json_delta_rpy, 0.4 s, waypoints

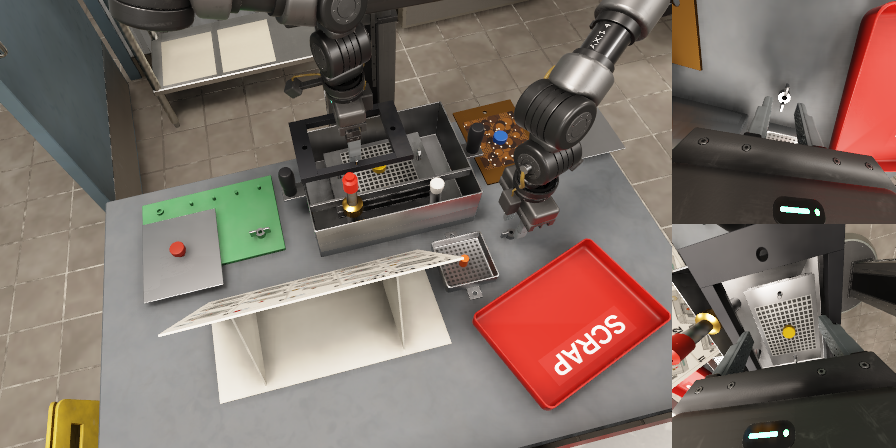R 401 -94 163, 0 -1 -100, -100 -6 0, 92. L 583 187 48, 0 0 -100, 99 13 0, 32. Base. Camera 996 -151 865, -51 0 -86, 16 98 -9

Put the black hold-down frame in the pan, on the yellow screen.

{"right": {"position": {"x": -2.2, "y": 55.7, "z": -50.2}, "rotation": {"roll": 0.3, "pitch": 0.0, "yaw": 0.4}, "grip": 1.00}, "left": {"position": {"x": -0.5, "y": 0.1, "z": 0.2}}, "base": {"forward": 0.2, "left": 0.0, "turn_left": 0.0}}
